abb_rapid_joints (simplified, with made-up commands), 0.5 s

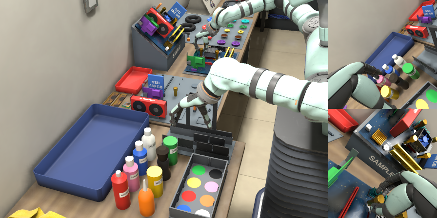R joints 84 85 -78 99 81 -64 78, 603 -383 64, -2 -1 -100, 97 -25 -2, 21, tips 13 22 104, 20 55 105, 6 57 106. L joints 69 128 -47 123 -90 66 -172, 425 407 234, -6 0 -100, -100 -1 6, 81, tips 13 10 103, 18 -89 104, 3 -90 105. Torso joints 160. Base. Camera 216 1151 841, 30 -76 -58, -94 -34 -4
T_ROB_R: MoveAbsJ [84.0,85.1,-77.9,99.0,81.3,-64.3,78.2], v10, fine, tool0;
T_ROB_R: g_MoveTo 21.3;
T_ROB_R: Set_thumb [13.4,22.0,104.3];
T_ROB_R: Set_index [20.5,54.8,104.7];
T_ROB_R: Set_middle [5.7,56.9,105.6];
T_ROB_L: MoveAbsJ [69.5,128.3,-46.6,122.8,-90.1,65.9,-172.5], v10, fine, tool0;
T_ROB_L: g_MoveTo 80.6;
T_ROB_L: Set_thumb [12.7,10.3,103.3];
T_ROB_L: Set_index [17.8,-89.0,104.3];
T_ROB_L: Set_middle [3.4,-89.5,105.2];
Set_torso [159.6];
Set_base [0.0,0.0,0.0];

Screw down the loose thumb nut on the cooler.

T_ROB_R: MoveAbsJ [73.3,82.4,-64.2,78.5,133.9,-60.1,-24.2], v200, fine, tool0;
T_ROB_R: g_MoveTo 10.6;
T_ROB_R: Set_thumb [12.5,27.0,104.3];
T_ROB_R: Set_index [19.5,49.6,105.5];
T_ROB_R: Set_middle [5.7,49.8,105.5];
T_ROB_L: MoveAbsJ [69.4,128.2,-46.5,122.8,-90.2,66.0,-172.4], v10, fine, tool0;
Set_base [-0.1,-0.1,0.0];
